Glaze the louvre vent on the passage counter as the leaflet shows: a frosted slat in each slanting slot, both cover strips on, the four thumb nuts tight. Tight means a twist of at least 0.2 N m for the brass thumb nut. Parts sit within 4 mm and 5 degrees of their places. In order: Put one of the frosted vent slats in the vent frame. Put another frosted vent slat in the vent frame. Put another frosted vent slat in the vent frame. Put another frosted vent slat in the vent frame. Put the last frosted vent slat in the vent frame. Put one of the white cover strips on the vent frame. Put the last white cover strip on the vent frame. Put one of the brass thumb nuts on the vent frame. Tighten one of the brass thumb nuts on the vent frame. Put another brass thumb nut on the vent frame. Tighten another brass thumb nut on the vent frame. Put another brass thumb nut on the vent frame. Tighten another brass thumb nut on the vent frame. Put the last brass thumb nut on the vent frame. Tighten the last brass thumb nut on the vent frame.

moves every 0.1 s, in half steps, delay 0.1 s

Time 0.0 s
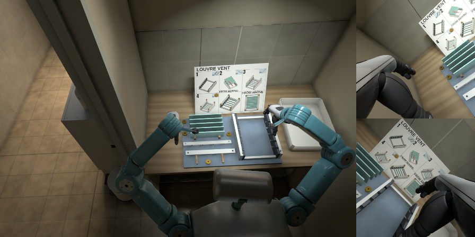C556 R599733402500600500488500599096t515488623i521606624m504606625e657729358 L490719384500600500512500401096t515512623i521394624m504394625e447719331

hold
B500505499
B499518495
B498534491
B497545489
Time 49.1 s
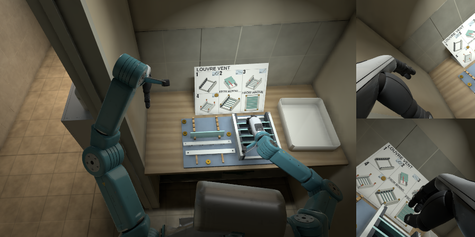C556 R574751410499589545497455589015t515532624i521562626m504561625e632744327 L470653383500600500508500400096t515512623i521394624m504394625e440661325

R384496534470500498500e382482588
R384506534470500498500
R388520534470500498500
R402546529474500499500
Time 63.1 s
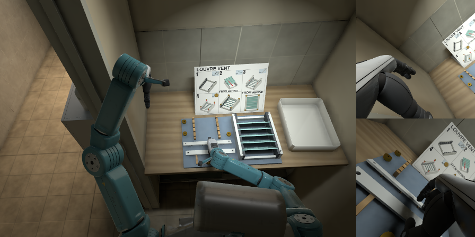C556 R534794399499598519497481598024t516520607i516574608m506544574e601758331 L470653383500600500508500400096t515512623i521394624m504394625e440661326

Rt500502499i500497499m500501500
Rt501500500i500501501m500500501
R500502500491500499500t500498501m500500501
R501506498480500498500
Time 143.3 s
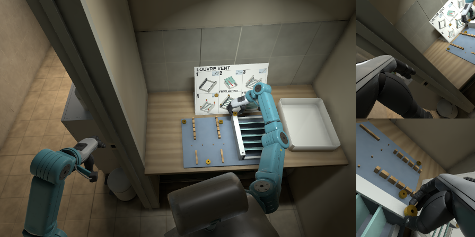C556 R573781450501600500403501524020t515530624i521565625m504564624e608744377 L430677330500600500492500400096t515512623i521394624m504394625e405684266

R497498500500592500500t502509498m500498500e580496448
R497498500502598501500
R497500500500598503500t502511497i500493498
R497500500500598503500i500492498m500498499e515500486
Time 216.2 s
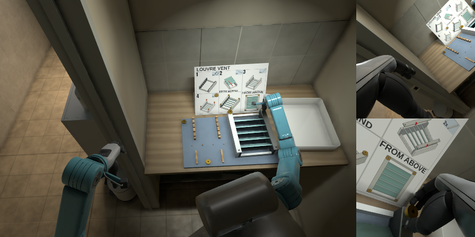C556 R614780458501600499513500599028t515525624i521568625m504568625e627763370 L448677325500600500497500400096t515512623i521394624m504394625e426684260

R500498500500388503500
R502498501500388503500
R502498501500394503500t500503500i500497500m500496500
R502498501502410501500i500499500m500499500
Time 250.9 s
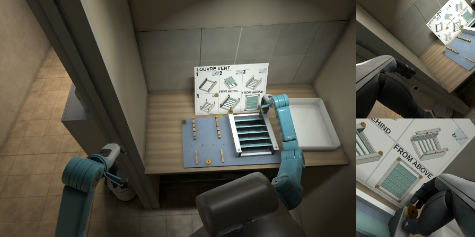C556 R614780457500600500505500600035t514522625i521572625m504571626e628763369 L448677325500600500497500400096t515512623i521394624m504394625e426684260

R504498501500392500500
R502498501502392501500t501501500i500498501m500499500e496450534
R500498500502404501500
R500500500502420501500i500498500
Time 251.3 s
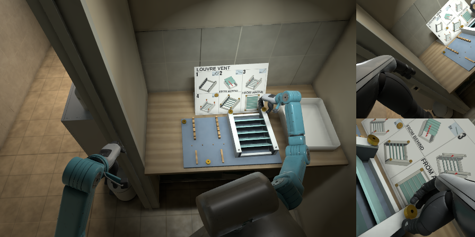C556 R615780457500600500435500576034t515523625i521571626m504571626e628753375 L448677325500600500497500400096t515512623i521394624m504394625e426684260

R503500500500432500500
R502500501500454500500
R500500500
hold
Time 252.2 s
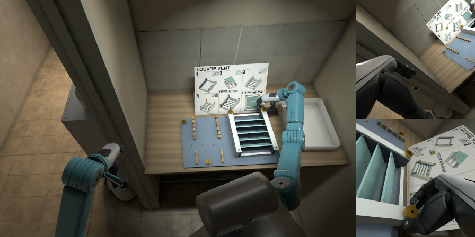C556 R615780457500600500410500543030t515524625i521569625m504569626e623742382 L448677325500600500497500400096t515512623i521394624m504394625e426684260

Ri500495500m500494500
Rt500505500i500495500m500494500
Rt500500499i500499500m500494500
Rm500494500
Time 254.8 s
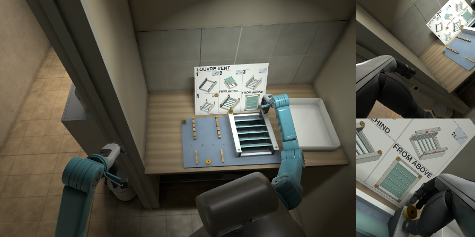C556 R615780457500600500509500600035t513521624i522571625m504571625e627764369 L448677325500600500497500400096t515512623i521394624m504394625e426684260

Rt501501500
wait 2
R500482500
R500462500
R500446500
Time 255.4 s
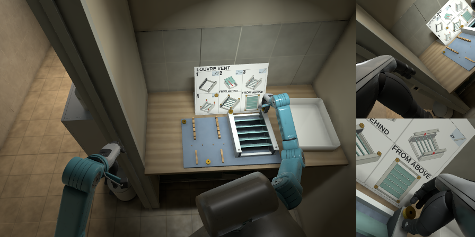C556 R615777457500600500509500600034t515522624i521572625m504571625e627762371 L448677325500600500497500400096t515512623i521394624m504394625e426684260

R500440500
R500448500
R500464500
R500482500
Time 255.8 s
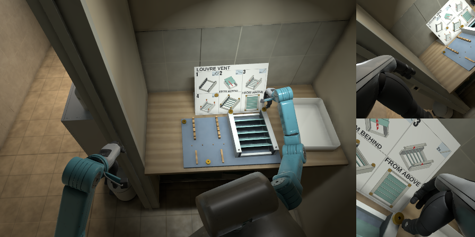C556 R615767457500600500509499600034t515522624i521572625m504571625e627758373 L448677325500600500497500400096t515512623i521394624m504394625e426684260

hold
R500500500
hold
R500498500 L500498500
R501488498e498488499 L501488498e500500514
R501472498e500472497 L503472495e499492529
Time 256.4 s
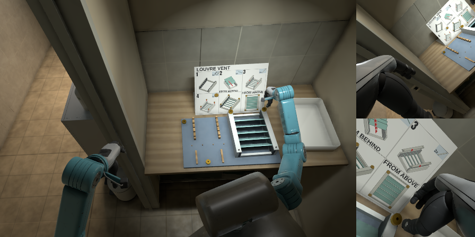C556 R615765457500600500509500600034t515522624i521572625m504571625e627756374 L448676325500600500497500400096t515512623i521394624m504394625e426684260

R501456498502500501500e500456497 L503456495502500501500e506480533
R501448498e498448499 L502448497e512470532
R500446500e498446499 L500448500e513464526
R499456502e497450498 L498456503e512462514
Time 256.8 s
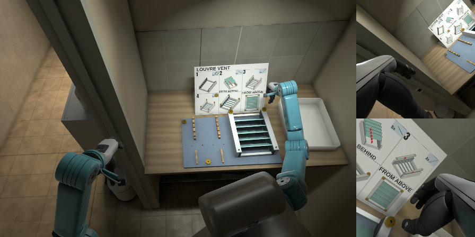C556 R616755457500600501509499600034t515522624i521572625m504571625e627748374 L449667324500600501497501400096t515512623i521394624m504394625e428680267

R499462502e495454497 L498462503e509462504
R499472502498500499500e495460494 L498472503498500499500e502468497
Re496476495 L498488503
L498500503
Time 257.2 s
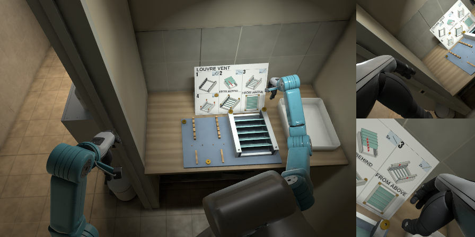C556 R615747457500600500509500600034t515522624i521572625m504571625e626737373 L448659324500600500497500400096t515512623i521394624m504394625e429672268

R499504502 L498502503
hold
hold
B500501501
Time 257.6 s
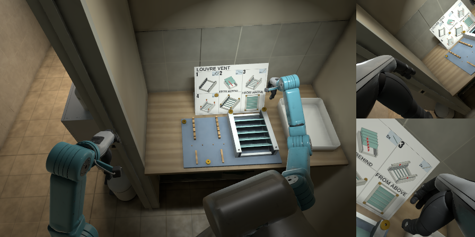C556 R615748457500600500509500600034t515522624i521572625m504571625e626737373 L448660325500600500497500400096t515512623i521394624m504394625e429672268

B501507509
B503518526
B504530543
B504538552
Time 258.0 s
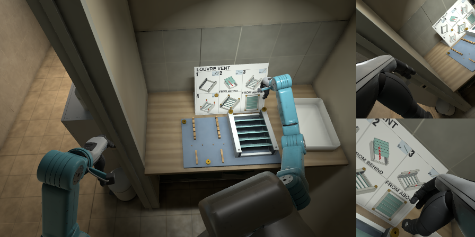C556 R601749459500600500504500600034t515522624i521572625m504571625e619737374 L441659317500600500503500400096t515512623i521394624m504394625e426672262

B504539553
B504532544
B503520528
B501507511
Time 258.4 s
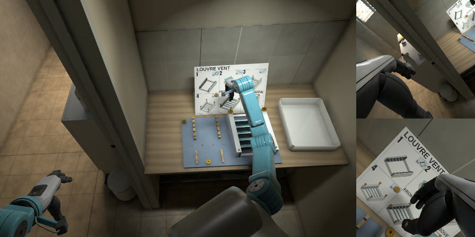C556 R555747455501600500489500599034t515522624i521572625m504571625e583737375 L418660290501600501518500402096t515512623i521394624m504394625e413672232

hold
hold
hold
hold
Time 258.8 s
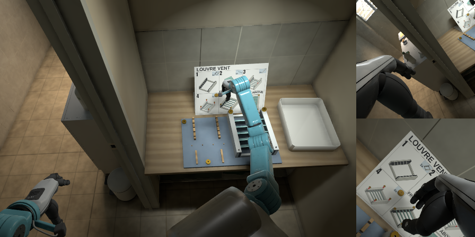C556 R556748455500600500489500599034t515522624i521572625m504571625e583737375 L420659291500600500518500402096t515512623i521394624m504394625e413672232

hold
hold
hold
hold
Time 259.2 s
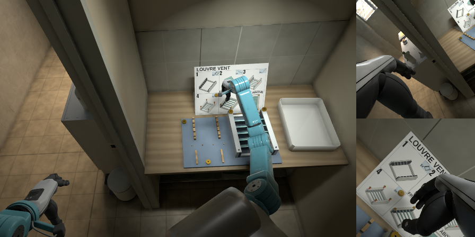C556 R556748455500600500489500599034t515522624i521572625m504571625e583737375 L419659291500600500518500402096t515512623i521394624m504394625e413672232

R475500497500498500500
R449500493
R419500490500496500500
R399500488500494500500
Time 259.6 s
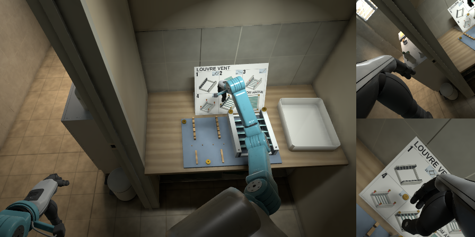C556 R546748454500600500487500599034t515522624i521572625m504571625e578738376 L419660291500600500518500402096t515512623i521394624m504394625e413672231

R385500486500492500500
R383502486500492500500
R387516487500492500500
R394536487500494500500
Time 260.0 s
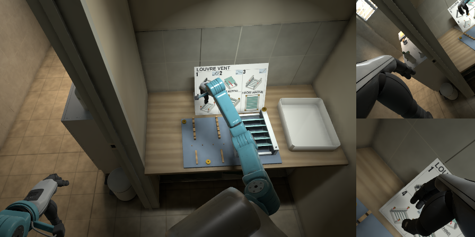C556 R522749452501600500481500598034t515522624i521572625m504571625e563737377 L419660291500600500518500402096t515512623i521394624m504394625e413672231

R413568488502496501500
R434592493502496501500
R450606494499496502500
R459606496
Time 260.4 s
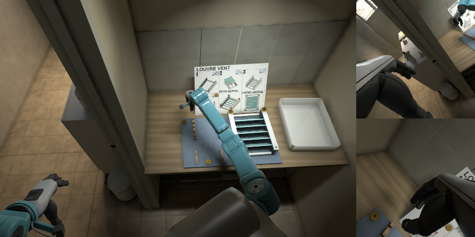C556 R507764450501600500479500598034t515522624i521572625m504571625e556742375 L419660291500600500518500402096t515512623i521394624m504394625e413672231

R466594496502498501500
R473578496
R481558496500498500500
R487544498
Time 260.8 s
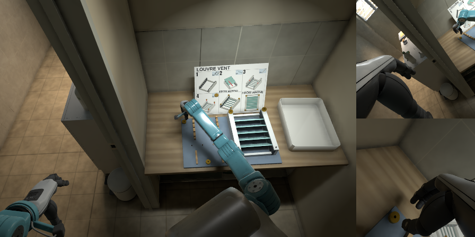C556 R500784449500600500477500597034t515522624i521572625m504571625e551748370 L419659291500600500518500402096t515512623i521394624m504394625e413672231

R493536500
R497532500
R498518499
R498506499
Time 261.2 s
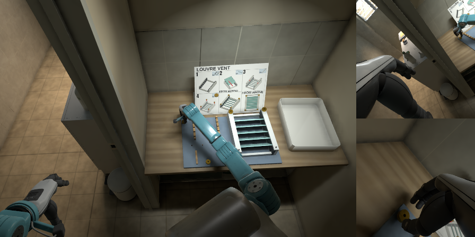C556 R499790449500600500477500597034t515522624i521572625m504571625e550749369 L419659291500600500518500402096t515512623i521394624m504394625e413672231

hold
hold
R500514500
R500526497
R500532497
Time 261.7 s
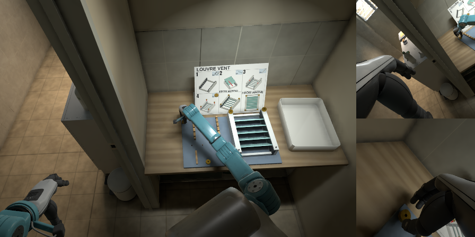C556 R499791449500600500477500597034t515522624i521572625m504571625e550749369 L419659291500600500518500402096t515512623i521394624m504394625e413672231

R500526500
R502516501
hold
R500500500
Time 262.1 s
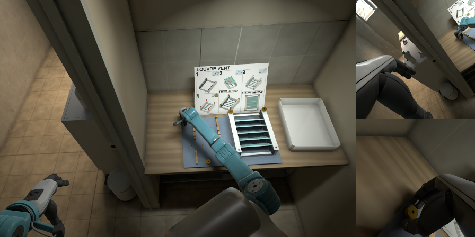C556 R499797449500600500477500597034t515522624i521572625m504571625e549750368 L419660291500600500518500402096t515512623i521394624m504394625e413672231

Rt500502500i500498500m500498500
Rt500504500i500496500m500495500
Ri500496500
Rt500504500i500496500m500495500
Rt500504500i500496500m500495500
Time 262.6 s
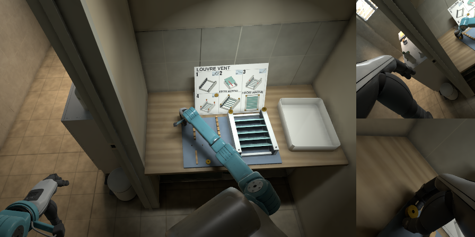C556 R499797449500600500477500597027t515526624i521568625m504566625e549750368 L419659291500600500518500402096t515512623i521394624m504394625e413672231

Ri500496500m500495500
Rt500504500i500496500m500498500
Rt500499500i500496500m500501500
Rt500501500i499500500m500499500
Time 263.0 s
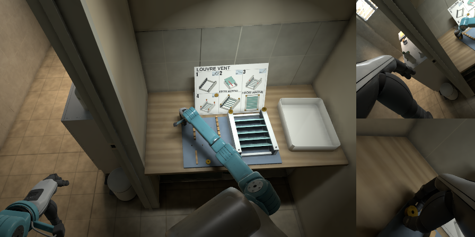C556 R499797449500600500477500597021t515528624i521564625m504563626e549750368 L419659291500600500518500402096t515512623i521394624m504394625e413672231

Rt500505499i500498499m501497499
Rt501510498i500496499m501495499
Rt501508498i500496499m500497499
Rt501508498i500496499m500497499
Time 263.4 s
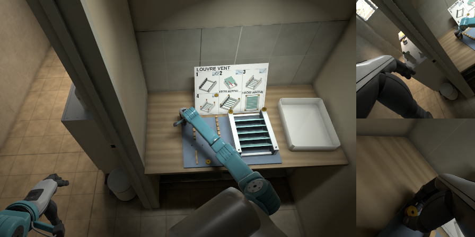C556 R499797449500600500477500597020t515528624i521563625m504563626e549750368 L419660291500600500518500402096t515512623i521394624m504394625e413672231

hold
hold
R511476495502496501500
R524450490502492501500
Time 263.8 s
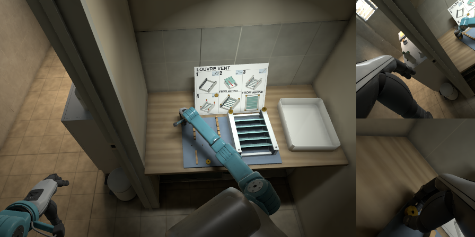C556 R499795448500600500476500597019t515529624i521563625m504563626e551751368 L419660291500600500518500402096t515512623i521394624m504394625e413672231

R534428487500490500500
R539416483498490499500t501509497i499495498m500496498
R545414480498486499500t501510497i499494498m500495498
R555418477500484500500t501511497
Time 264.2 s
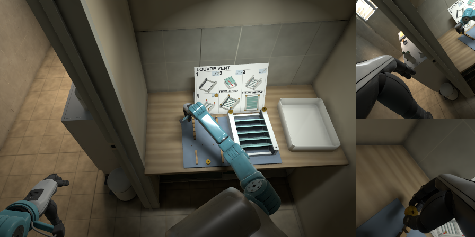C556 R508779445500600501468499595019t515529624i521563625m504563625e561751369 L419660291500600500518500402096t515512623i521394624m504394625e413672231

R568436472499480502500
R583456465497476500500
R597476458498472499500
R609490452498468499500
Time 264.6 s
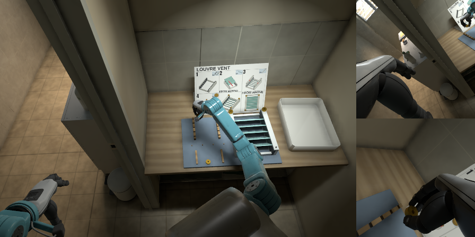C556 R524768438500600501453499588019t515529624i521563625m504563625e579751367 L419660291500600500518500402096t515512623i521394624m504394625e413672231

R616498449498466499500
R618500450498466499500
R618500450498466499500
R618500450497466500500
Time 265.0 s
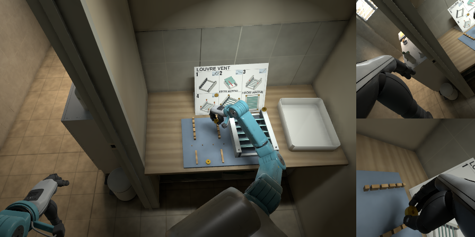C556 R546768428500600501435499576019t515529624i521563625m504563625e597752359 L419659291500600500518500402096t515512623i521394624m504394625e413672231

R619500452497466500500
R619500452498464499500
R618502450498466499500
R618502450498466499500
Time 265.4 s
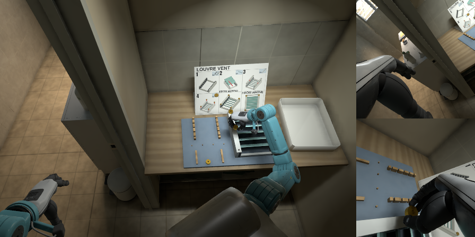C556 R573768416500600501416499554019t515529624i521563625m504563625e612753344 L419660291500600500518500402096t515512623i521394624m504394625e413672231

R619502452498466499500
R619502452498466499500e547472464
R618502450498466499500t500510497e564448457
R615500451498466499500e564438461
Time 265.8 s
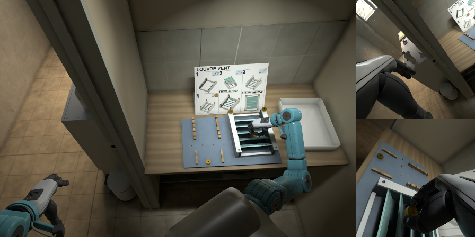C556 R598768405500600501405499532019t515529624i521563625m504563625e622747336 L419659291500600500518500402096t515512623i521394624m504394625e413672231

R600500458498472499500e549444468
R579500467498478499500e538450478
R559502475498484499500e528458485
R544506482498488499500t500507499i500496499m501497499e515474489
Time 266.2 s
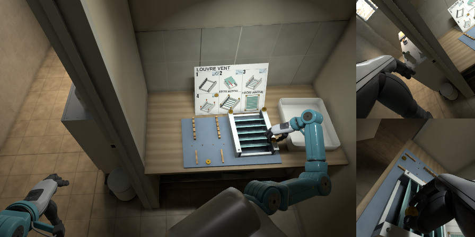C556 R614768398499600500401499516019t515529624i521563625m504563625e629739331 L419660291500600500518500402096t515512623i521394624m504394625e413672231

R527516489500492500500
R515524493
R507518497500498497500
hold
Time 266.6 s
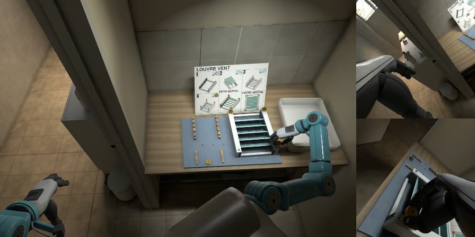C556 R619772396500600500401500510019t515529624i521563625m504563626e631736329 L419660291500600500518500402096t515512623i521394624m504394625e413672231

R500502500
hold
R500502500
R500514500
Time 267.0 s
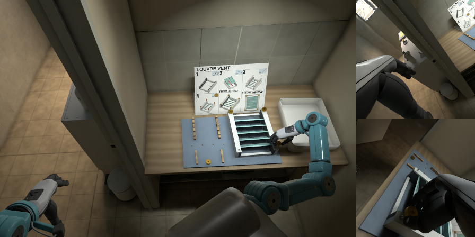C556 R619772396501600500401501510019t515529624i521563625m504563626e631736329 L419659291500600500518500402096t515512623i521394624m504394625e413672231

R500526500
R500528500
R500522500
R500516497
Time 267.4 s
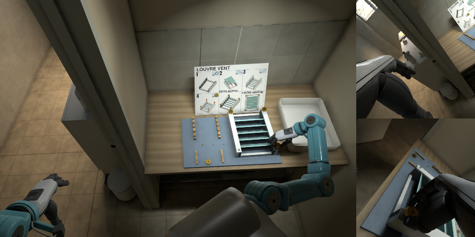C556 R619778396500600500401500510019t515529624i521563625m504563626e630738329 L419659291500600500518500402096t515512623i521394624m504394625e413672231

R500514500
R500508500
hold
hold
